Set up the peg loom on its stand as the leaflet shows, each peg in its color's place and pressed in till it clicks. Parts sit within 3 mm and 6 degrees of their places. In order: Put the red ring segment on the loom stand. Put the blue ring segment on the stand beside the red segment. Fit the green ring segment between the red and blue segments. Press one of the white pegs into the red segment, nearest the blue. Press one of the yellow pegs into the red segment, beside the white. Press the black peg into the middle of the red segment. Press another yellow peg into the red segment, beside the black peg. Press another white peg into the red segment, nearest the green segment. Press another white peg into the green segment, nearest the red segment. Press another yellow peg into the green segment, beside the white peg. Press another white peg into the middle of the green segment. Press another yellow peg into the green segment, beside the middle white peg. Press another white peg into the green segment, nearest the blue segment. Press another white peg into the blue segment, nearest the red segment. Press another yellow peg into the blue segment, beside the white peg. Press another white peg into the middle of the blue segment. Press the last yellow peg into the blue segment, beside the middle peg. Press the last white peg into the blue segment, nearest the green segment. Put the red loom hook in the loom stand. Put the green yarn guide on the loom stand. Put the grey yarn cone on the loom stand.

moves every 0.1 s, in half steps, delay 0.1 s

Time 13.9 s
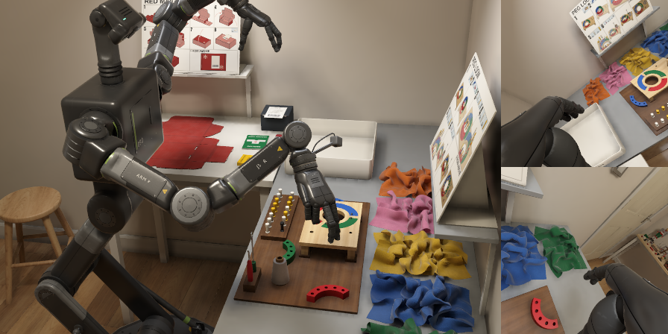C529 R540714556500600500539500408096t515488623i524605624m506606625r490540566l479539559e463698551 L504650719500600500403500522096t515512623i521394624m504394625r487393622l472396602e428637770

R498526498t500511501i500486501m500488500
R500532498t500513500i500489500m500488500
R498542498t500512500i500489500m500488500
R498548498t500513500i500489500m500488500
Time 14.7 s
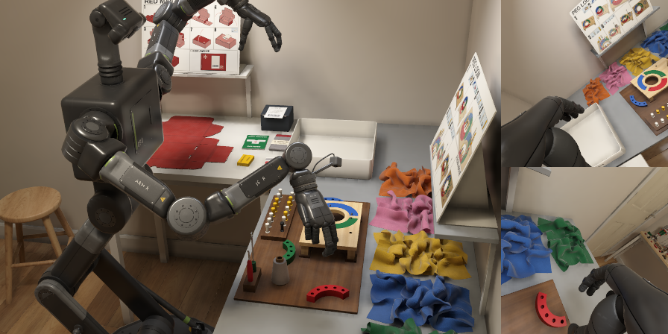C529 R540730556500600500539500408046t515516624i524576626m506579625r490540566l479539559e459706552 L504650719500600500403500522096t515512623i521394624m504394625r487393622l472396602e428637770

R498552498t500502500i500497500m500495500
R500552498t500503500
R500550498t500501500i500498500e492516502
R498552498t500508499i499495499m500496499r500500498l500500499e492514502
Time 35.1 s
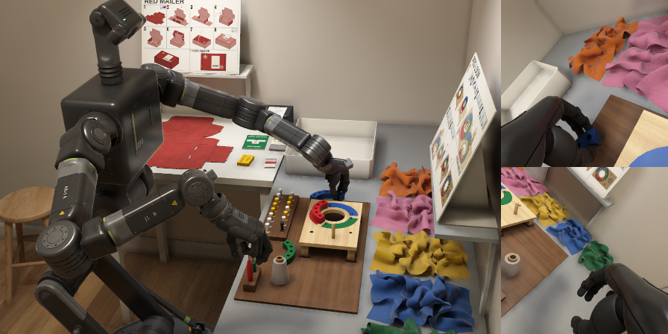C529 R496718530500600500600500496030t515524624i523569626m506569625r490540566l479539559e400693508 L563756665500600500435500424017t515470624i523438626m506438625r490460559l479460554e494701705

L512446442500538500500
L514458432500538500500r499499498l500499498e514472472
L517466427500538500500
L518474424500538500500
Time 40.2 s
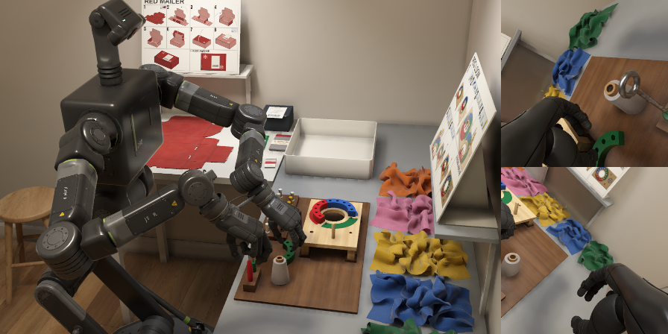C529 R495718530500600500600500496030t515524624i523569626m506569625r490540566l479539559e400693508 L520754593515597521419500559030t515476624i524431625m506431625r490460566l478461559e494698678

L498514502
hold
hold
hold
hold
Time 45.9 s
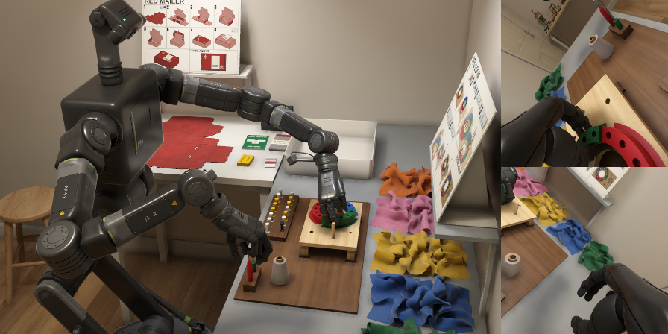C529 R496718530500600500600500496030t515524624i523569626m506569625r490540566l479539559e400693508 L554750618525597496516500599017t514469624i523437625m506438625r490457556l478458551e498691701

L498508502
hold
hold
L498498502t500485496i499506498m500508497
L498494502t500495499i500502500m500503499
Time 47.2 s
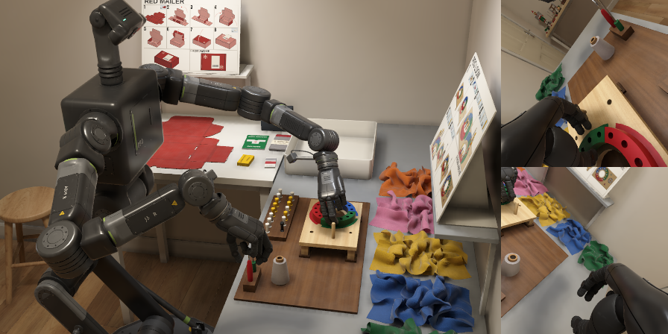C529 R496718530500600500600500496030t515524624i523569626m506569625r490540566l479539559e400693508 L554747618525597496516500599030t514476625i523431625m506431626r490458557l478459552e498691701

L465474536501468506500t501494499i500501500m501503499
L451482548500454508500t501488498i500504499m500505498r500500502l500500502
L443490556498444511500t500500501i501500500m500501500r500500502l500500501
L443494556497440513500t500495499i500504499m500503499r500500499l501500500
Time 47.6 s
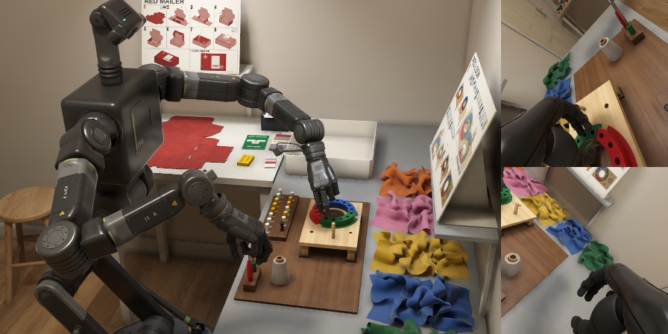C529 R496718530500600500600500496030t515524624i523569626m506569625r490540566l479539559e400693508 L546743626522598503491499600019t515468623i523434625m506435624r490460565l478461558e498685714

L443500556495438513500t500504501i500500501m500500501r500500502l501500501
L444504555494436511500r500500501
L444508555494436511500m500499501l500500501
L444512555492436510500
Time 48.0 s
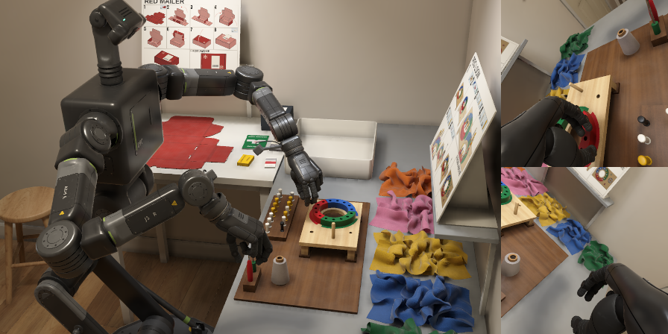C529 R495718530500600500600500496030t515524624i523569626m506569625r490540566l479539559e400693508 L534743637512599507450500586021t515471624i524434626m506435625r490460566l479461559e493683728

L448516552492438510500
L453520547492438508500
L463526537492442508500
L477530526491448506500
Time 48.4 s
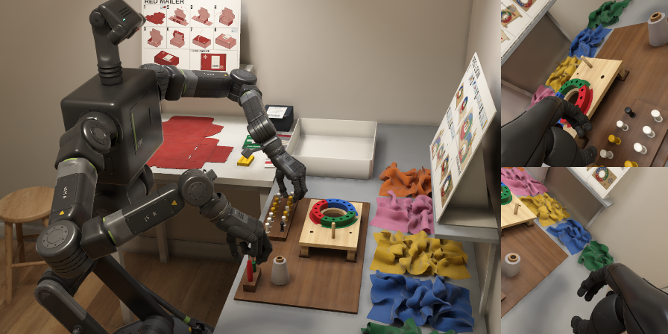C529 R495718530500600500600500496030t515524624i523569626m506569625r490540566l479539559e400693508 L524747647503600504418500557022t515471624i524434626m506435625r490460566l479461560e487688737

L488528513495462503500
L495520505496476501500
L498510502e503502493
L500502502e503496497
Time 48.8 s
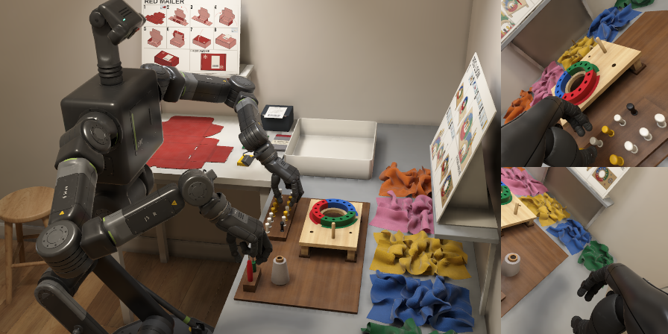C529 R495718530500600500600500496030t515524624i523569626m506569625r490540566l479539559e400693508 L521752649501600500406501535022t515471624i524434626m506435625r490460566l479461560e485695737

hold
L498500502500500502500
hold
L500498502
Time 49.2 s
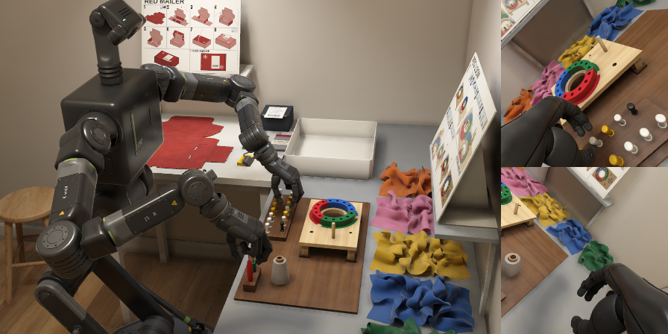C529 R495718530500600500600500496030t515524624i523569626m506569625r490540566l479539559e400693508 L521752650500600500406500535022t515471624i524434626m506435625r490460566l479461560e485694737

hold
L500502500t500498500i500502500m500501500
L500512500t500493499i500504499m500503499r500500499l500500499
L498518502t500498500i500502500m500501500r500500499l500501500
L498518502t500493498i500504499m500503499l500500499
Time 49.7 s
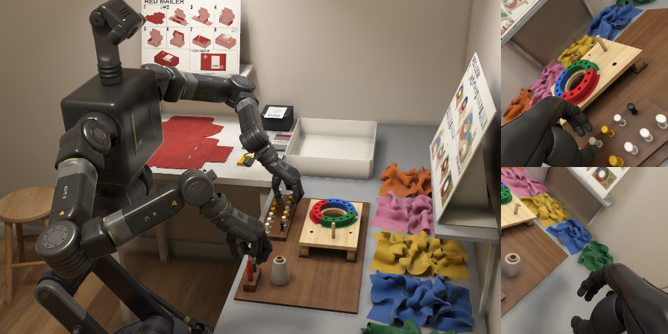C529 R495718530500600500600500496030t515524624i523569626m506569625r490540566l479539559e400693508 L522753649500600500406500535019t515469624i524436626m506436625r490460566l479461560e485694736

L498512500t500500501i500501500m500501500r500500501l500500501
L500508500t500498500i500505500m500504500r500500501
L500504502t500499501
Lt500496500i500504500m500504500
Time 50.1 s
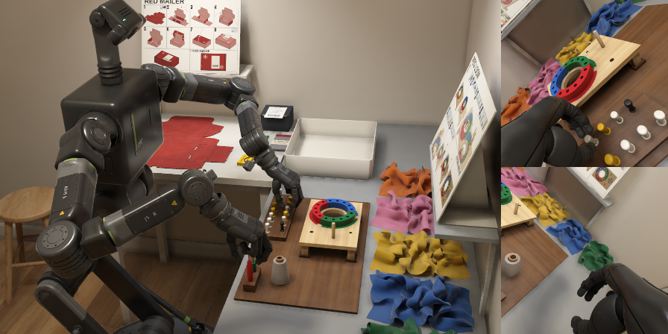C529 R495718530500600500600500496030t515524624i523569626m506569625r490540566l479539559e400693508 L522757649500600500406500535013t515466624i524439625m506438625r490460566l479461560e485696736

Li500505500m500504500l500500499
Lt500496500i500505500m500504500
Lt500499500i500501500m500499500
Lt500493498i499502499m500501499r500500499
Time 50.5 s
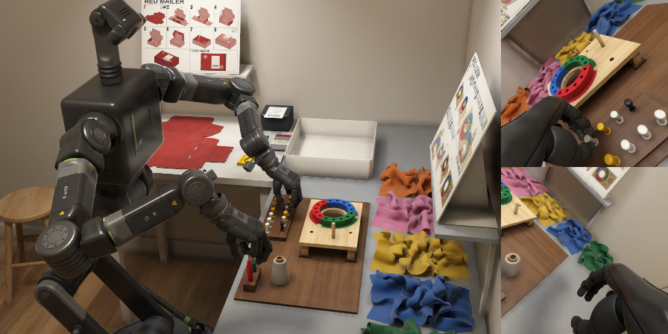C529 R495718530500600500600500496030t515524624i523569626m506569625r490540566l479539559e400693508 L522757649500600500406500535006t515464625i524444626m506442625r490460566l478461560e485696736

L498494500t501487495i499504497m499504497r500500497l501500497
L498486500t501486495i499506497m499506497
L500470502t501491497i499505498m500505498r500500497
L504454501i498506498m500506498r500500497l501499498
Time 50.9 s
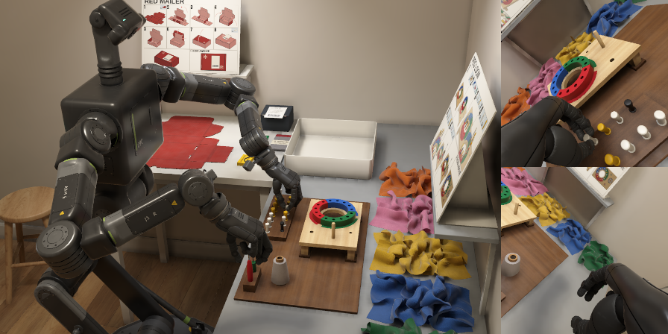C529 R495718530500600500600500496030t515524624i523569626m506569625r490540566l479539559e400693508 L522756649500600500406500535003t515461624i524443625m506442624r490460564l479461557e485696736

L514440499t501491497r500500497l501499498
L532428495r500500497l500500498e518462490
L551428491t501490496r500500497l500500498e523458485
L564436486t501489496l500500498
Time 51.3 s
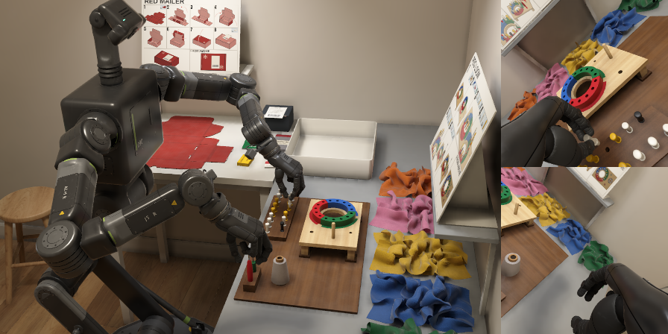C529 R495718530500600500600500496030t515524624i523569626m506569625r490540566l479539559e400693508 L525745649500600500406500535004t515462624i523444625m506443625r490460561l479460555e487691736

L572448484i499507498r500499497l500499498
L577456485l500499498
L571474487
L561488489t501488496r499499499l500499499
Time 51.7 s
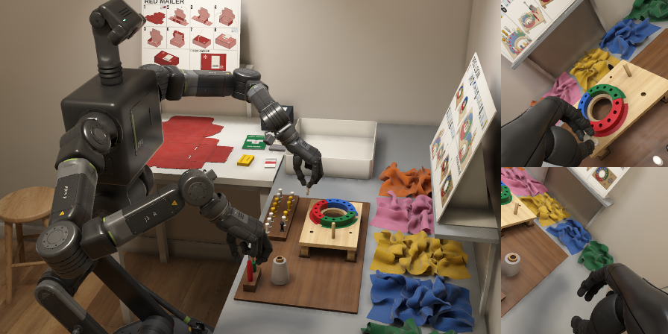C529 R496718530500600500600500496030t515524624i523569626m506569625r490540566l479539559e400693508 L539734646499600500406499535003t515461624i524444625m506443625r490459558l479459552e492685730

L543504493t501487495i498507497m500507497
L522512497r499499499
L504514501r500498499
hold
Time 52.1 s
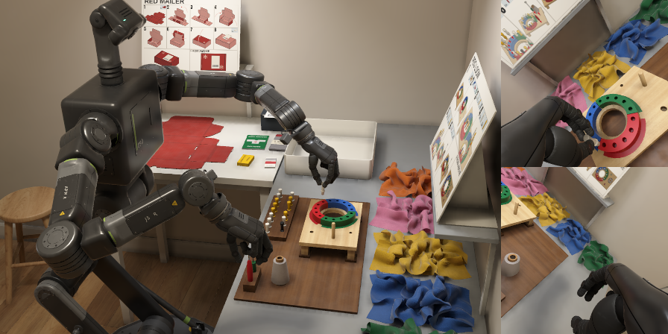C529 R496718530500600500600500496030t515524624i523569626m506569625r490540566l479539559e400693508 L549734643499600500406499535003t515461624i523444625m506443625r490459557l478458551e494685725

hold
hold
L498508502499500494500
L497516503498500490500
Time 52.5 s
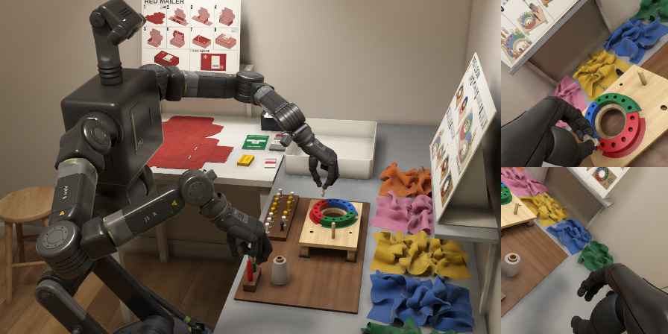C529 R495718530500600500600500496030t515524624i523569626m506569625r490540566l479539559e400693508 L549735643500600500406500535003t515461624i523444625m506443625r490457556l478458551e494685725

L495518503498500492500
L497512503e498502502
L498508502
L500506502
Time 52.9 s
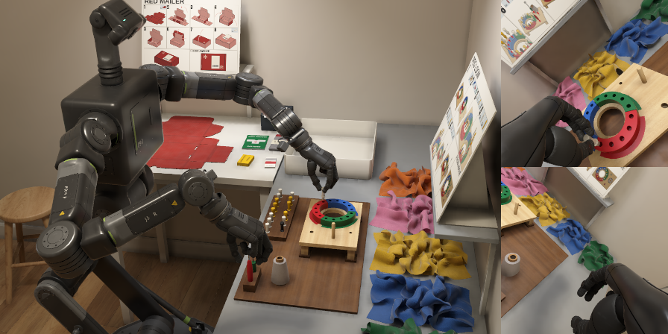C529 R496718530500600500600500496030t515524624i523569626m506569625r490540566l479539559e400693508 L548738643504600499407504535003t515461624i523444625m506443625r490457556l478458551e493687726

L498508502
L498508500
L498506500
L498506502
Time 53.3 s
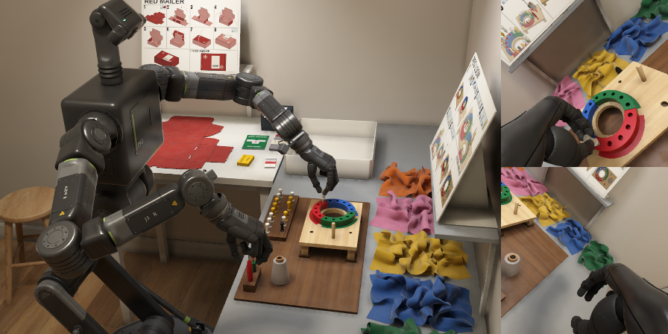C529 R496718530500600500600500496030t515524624i523569626m506569625r490540566l479539559e400693508 L549740643504600499406504535003t515461624i523444625m506443625r490457556l478458551e493688726

hold
hold
hold
L497508503t502482493i498510496m499509495
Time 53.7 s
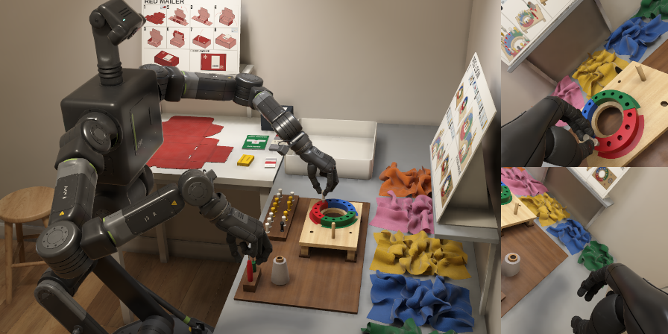C529 R495718530500600500600500496030t515524624i523569626m506569625r490540566l479539559e400693508 L549741643505600499406505535003t515461624i523444625m506443625r490457556l478458551e493688726

L497514503t502481492i498511496m499510495
L497518505
L497520505t502481492m500509496
L497522505
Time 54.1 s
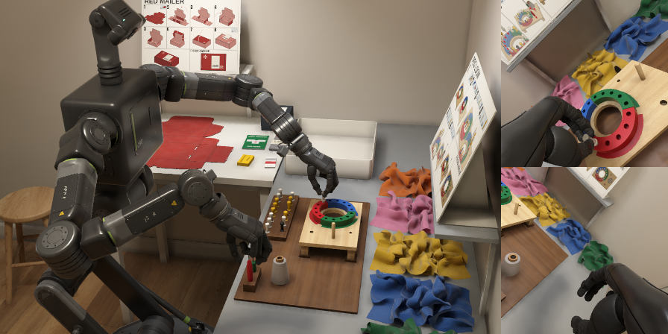C529 R495718530500600500600500496030t515524624i523569626m506569625r490540566l479539559e400693508 L549742643505600499407505535002t515461623i523444625m505444624r490457556l478458551e493689726

L497522505
hold
L499514504
hold
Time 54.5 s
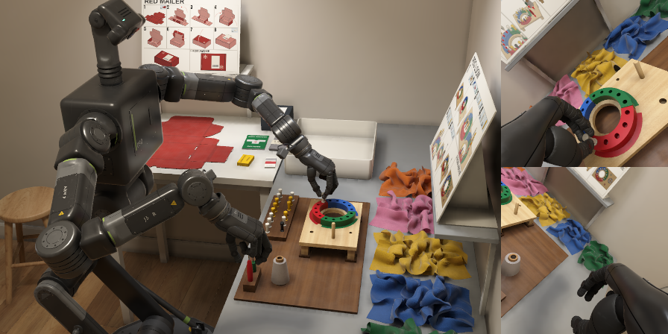C529 R495718530500600500600500496030t515524624i523569626m506569625r490540566l479539559e400693508 L548743643505600499407505535001t515460623i523445625m505443624r490457556l478458551e492690726

hold
L499506504t500491497i499505498m500505498
L499502504t500501500i500501500m500501500
L499500504i500499500m500499500
Lt500501500i500498500m500498500
Lt500501500i500498500m500498500
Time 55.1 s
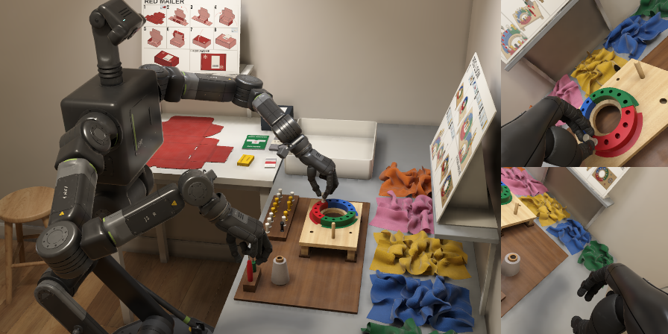C529 R495718530500600500600500496030t515524624i523569626m506569625r490540566l479539559e400693508 L549743643505600499406505535004t516462623i524444625m505443624r490457556l478458551e493690726

L498500502t500502500i500497500m500497500
L498496502t500507500i500493499m500494500r500502503l500501501
L498492500i500493500m501493501r500503504l500502505
L498480500t500505501i500495500m501496501r500502506l500501504
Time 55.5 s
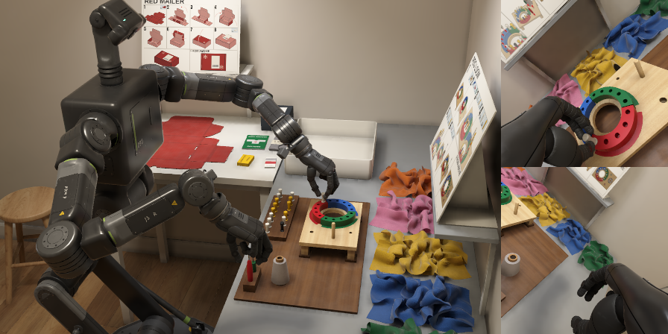C529 R496718530500600500600500496030t515524624i523569626m506569625r490540566l479539559e400693508 L548743644504600499406504535010t515465623i524440625m505439624r490458556l478459551e493690726

L494472501t500503501i500499501m501500501l500501503
L478466501500504500500r500500502l500500502
L453468502500506502500t500502500i499500500m500499500r500500502
L424484500500508502500i500499500m500499500r500500502l501500502e492490520
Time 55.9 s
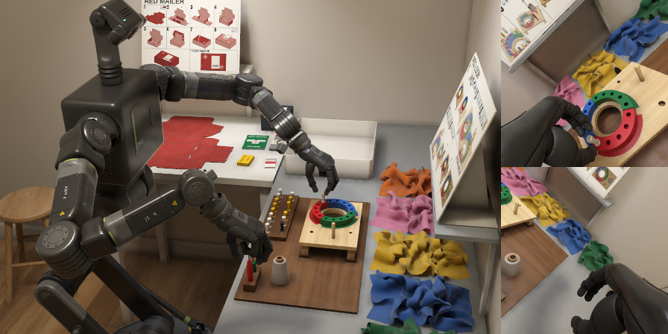C529 R496718530500600500600500496030t515524624i523569626m506569625r490540566l479539559e400693508 L547739643504600499407504536020t515470624i524435626m506436625r490460562l478460556e493688727

L403508499500508502500i500499500r500500502e487502523
L401534497501508504500r500500502l501500502e485518518
L409550497501510504500r500500502e485528514
L434556498501510504500
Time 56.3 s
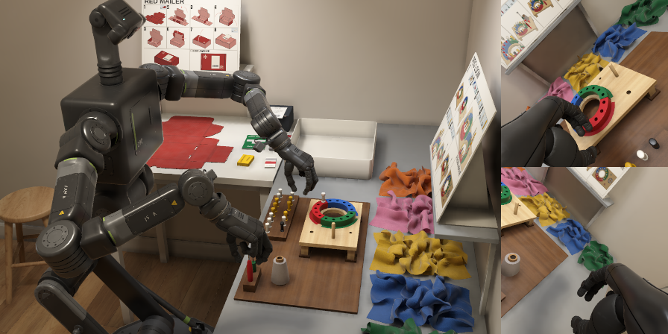C529 R495718530500600500600500496030t515524624i523569626m506569625r490540566l479539559e400693508 L530739643503600499409503541022t515472624i524435626m506435625r490460564l479460558e490688731

L459556501501508504500l500501501
L482546500501506504500
L494530501500506502500
L500514502
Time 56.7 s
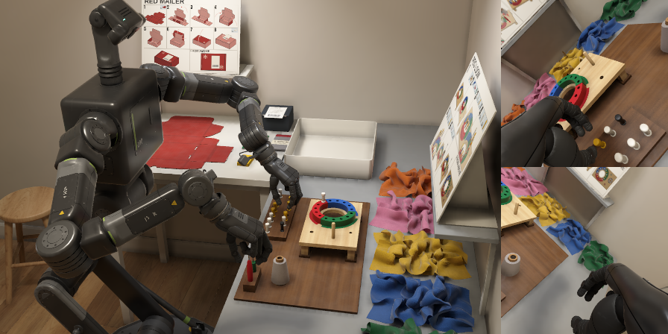C529 R495718530500600500600500496030t515524624i523569626m506569625r490540566l479539559e400693508 L520751642501600500411501546022t515472624i524435626m506435625r490460566l479461559e488694732

hold
hold
hold
L498506502i500501500
L500516500t500495499i500503499m500502499r500500499l500500499
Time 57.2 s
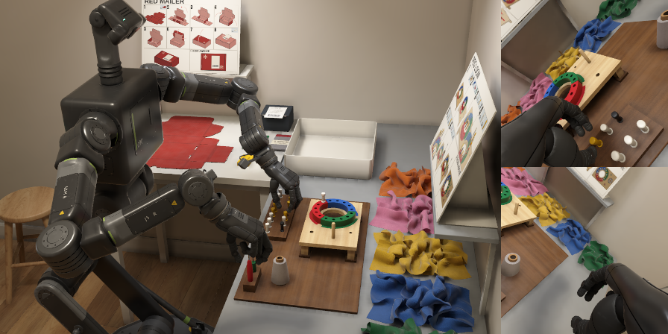C529 R495718530500600500600500496030t515524624i523569626m506569625r490540566l479539559e400693508 L520753642500600500412500548022t515472624i524435626m506435625r490460566l479461560e487695733

L500520500t500499500i500503500m500502500r500500501l501500500
L498516502t500498500m500501500r500500501
L498510502t500495499i499503499m500503499r500500499l500499499
L500506502t500497500i500504500m500504500r499500500l500499500
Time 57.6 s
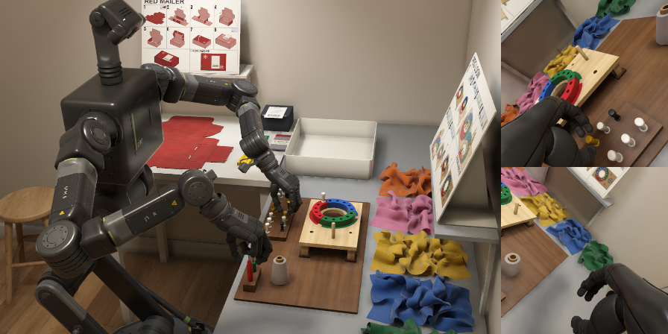C529 R495718530500600500600500496030t515524624i523569626m506569625r490540566l479539559e400693508 L520756642500600500412500548018t515470624i524437625m506436625r490460566l479461559e487697732

Li500505500r499500500
Lt500499501m500503501r500500501l500500501
Lt500498501i500505500m500504500
Lt500497500i500505500m500505500
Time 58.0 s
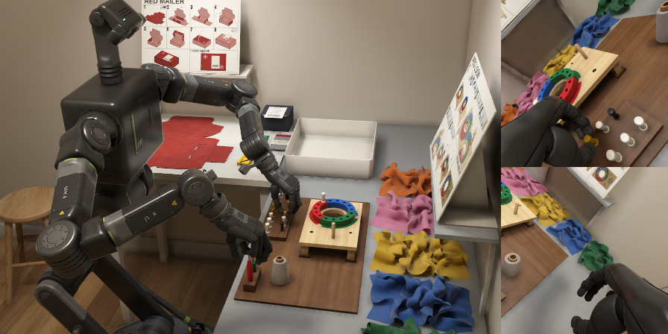C529 R495718530500600500600500496030t515524624i523569626m506569625r490540566l479539559e400693508 L520757642500600500412500548011t515467624i524442625m506440625r489460566l479460559e487697732

Lt500496500i500505500m500505500
L498496502t500499500i500503500m500505500
L498488502t500494498i499503499m500502499r500500499
L498474502t501487495i499505497m500503497r500500497l501500498
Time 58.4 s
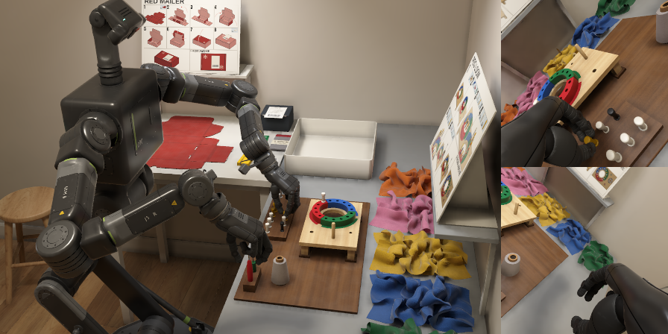C529 R495718530500600500600500496030t515524624i523569626m506569625r490540566l479539559e400693508 L520757642500600500412500548006t515466625i524446626m506444626r490460566l478461560e487697732

L504454501t502482493i498507497m499505496e509474504
L513436501t502484494m499506496r500500497l501500497e513464501
L533424499t501486495m499508496r500500497e516458499
L554418496t501487496i498508497r500500497l501500498e519458492
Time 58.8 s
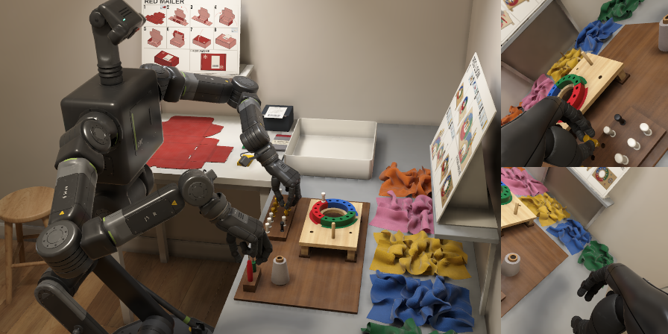C529 R495718530500600500600500496030t515524624i523569626m506569625r490540566l479539559e400693508 L521749642501600500412500548003t515462623i524446626m506444625r490460563l479461557e488692733

L574426494500500498500r500500497l500500498e521460483
L582440492
L578464493m500507497r500500497l500500498
L565486496498500498500
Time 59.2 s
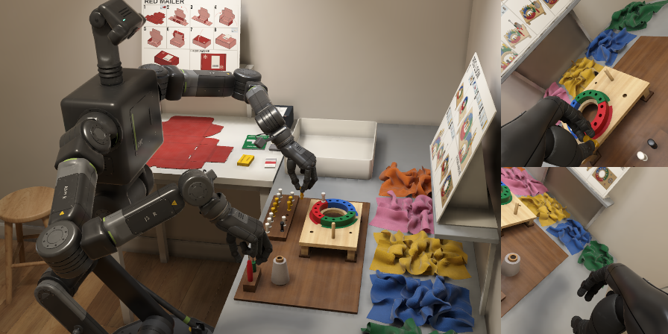C529 R495718530500600500600500496030t515524624i523569626m506569625r490540566l479539559e400693508 L535734641501600500412501548003t515463624i524446625m506444625r490460560l479460555e492685730

L541506499r500499497l500499498
L518514500
L502512502
L498504502500500498500r500499499l500499498
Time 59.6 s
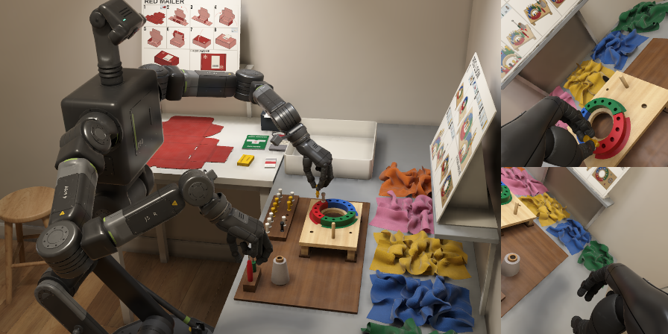C529 R496718530500600500600500496030t515524624i523569626m506569625r490540566l479539559e400693508 L545734640501600499412502548003t515463624i524446625m506444625r490459557l478460553e494685726

L498498502
hold
Lr499498499
L498502502498500500500
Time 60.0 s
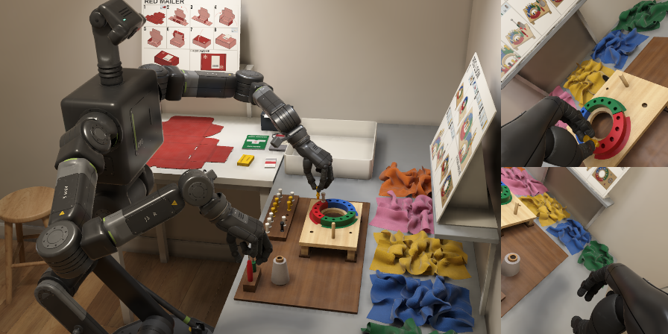C529 R496718530500600500600500496030t515524624i523569626m506569625r490540566l479539559e400693508 L545735640502600499412502548003t515463624i524446625m506444625r490459556l478459551e494685726

L499510504494500499500
L499516504
L498516502
L498512502498500500500
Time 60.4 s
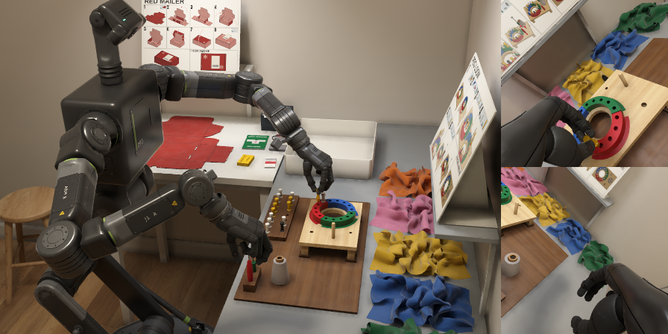C529 R496718530500600500600500496030t515524624i523569626m506569625r490540566l479539559e400693508 L545738640502600497412504548003t515463624i524446625m506444625r490457556l478459551e493687727

L498508502
L498506502
L498506500
L498506500
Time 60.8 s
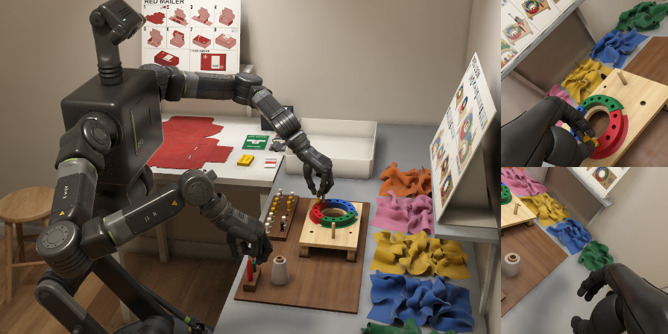C529 R496718530500600500600500496030t515524624i523569626m506569625r490540566l479539559e400693508 L545740640502600496412504548003t515463624i524446625m506444625r490457556l478459551e492688727

L498506502
L498506502
hold
hold
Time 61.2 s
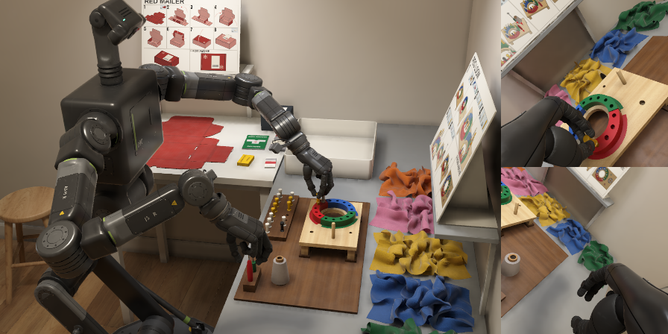C529 R495718530500600500600500496030t515524624i523569626m506569625r490540566l479539559e400693508 L545741639502600496412504548003t515463624i524446625m506444625r490457556l478459551e492689727

hold
L499508504t501482493i498511495m499510495
L499514504t501480492m499511495
L497518505i497511495
L497518505i497508497m500511495
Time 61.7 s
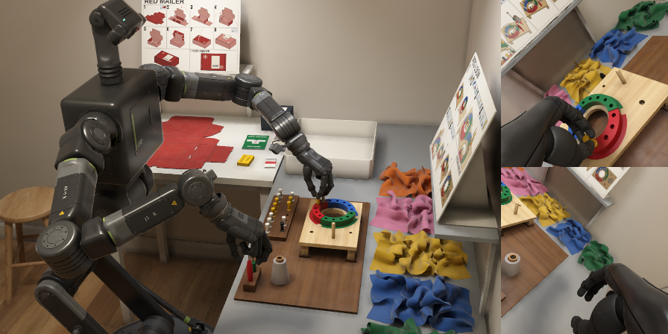C529 R495718530500600500600500496030t515524624i523569626m506569625r490540566l479539559e400693508 L545741640502600496412504548000t515462623i524449624m505444625r490457556l478459551e492689727

L497520507
L499522506
hold
hold
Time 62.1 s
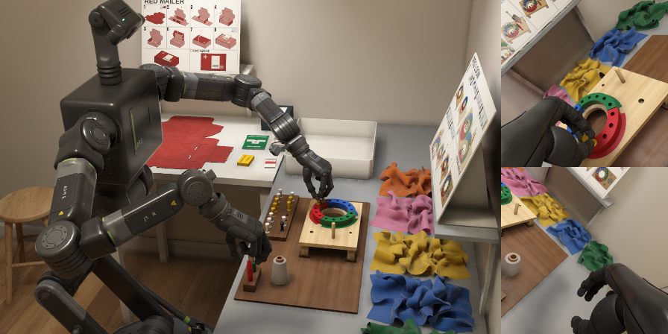C529 R495718530500600500600500496030t515524624i523569626m506569625r490540566l479539559e400693508 L545743640503600495412505548000t515461623i523448625m505444625r490457556l478459551e492690727

hold
L499506504t501486495i498506497m500509496e502494500
L499502504t500495499i499502499m500503499
L501500504t500501500i500499500m500499500
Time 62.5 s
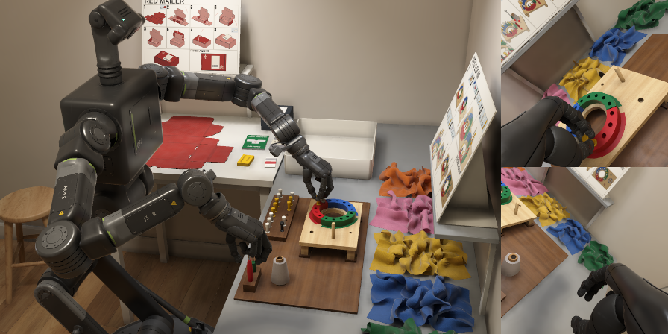C529 R495718530500600500600500496030t515524624i523569626m506569625r490540566l479539559e400693508 L544743640503600496412504548000t515461623i523448625m505444625r490457556l478459551e492690727

Lt500501500i500499500
Lt500502500i500498500m500498500
L499500504t500502500i500498500m500498500
L499496504t500506500i500492500m500494500r500501501l500501501
L501492504t500506500i501488500m501492500r500501502l501502503
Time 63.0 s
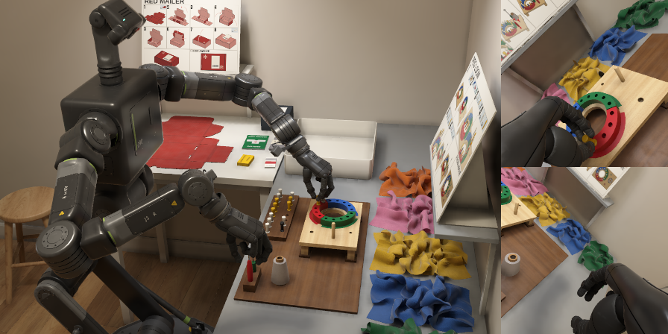C529 R495718530500600500600500496030t515524624i523569626m506569625r490540566l479539559e400693508 L544743640502600496412504548005t515464624i523446625m505442625r490457556l478459551e492689727

L500482502i500487500m501492500r500502506l500501504
L496474499i500493501m502495501r500501504l501501503
L476466493502496500500i500499501m501500501r500503504l501501506
L453466482502494502500t500502501r500501506
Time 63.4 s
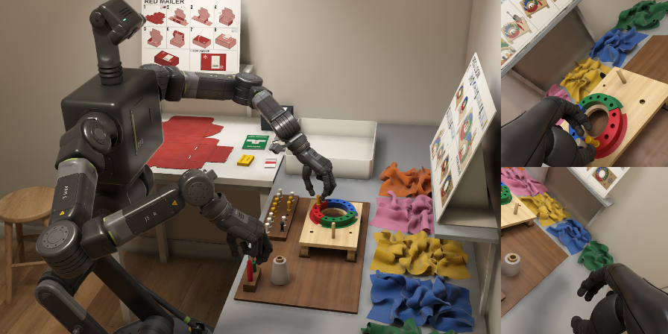C529 R496718530500600500600500496030t515524624i523569626m506569625r490540566l479539559e400693508 L545740640502600496412504548022t515470624i524433625m506433625r490459560l478460554e492688727

L425484467502492502500
L407508459502492502500
L401534458502492502500e506528464
L412546462502490502500e506530460
